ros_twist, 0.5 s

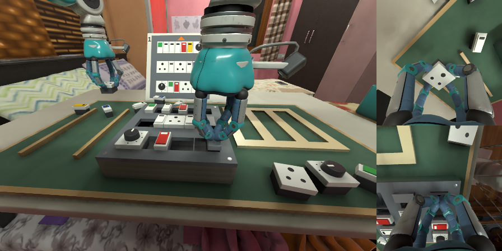R 363 26 83, 1 0 -100, -81 59 -1, 2, tips 0 -8 122, 8 0 121, 0 8 121, -8 0 121. L 555 401 103, 0 1 -100, 27 -96 -1, 40, tips 0 25 123, 26 0 123, 0 -28 123, -26 0 123. Camera 165 22 208, 84 21 -50, 24 -97 0

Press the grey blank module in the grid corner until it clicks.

right_twist: {linear: {x: 0.000, y: -0.001, z: -0.003}, angular: {x: 0.00, y: 0.00, z: 0.00}}
right_gripper: {position: 0.000}
right_thumb: {thumb_x: 0.000, thumb_y: -0.004, thumb_z: -0.001}
right_index: {index_x: 0.001, index_y: 0.000, index_z: -0.002}
right_middle: {middle_x: 0.000, middle_y: 0.004, middle_z: -0.002}
right_ring: {ring_x: -0.001, ring_y: 0.000, ring_z: -0.002}
left_twist: {linear: {x: -0.147, y: -0.218, z: 0.009}, angular: {x: 0.00, y: -0.03, z: 1.40}}
left_gripper: {position: 0.025}
left_thumb: {thumb_x: 0.000, thumb_y: 0.000, thumb_z: 0.000}
left_index: {index_x: 0.000, index_y: 0.000, index_z: 0.000}
left_middle: {middle_x: 0.000, middle_y: 0.000, middle_z: 0.000}
left_ring: {ring_x: 0.000, ring_y: 0.000, ring_z: 0.000}
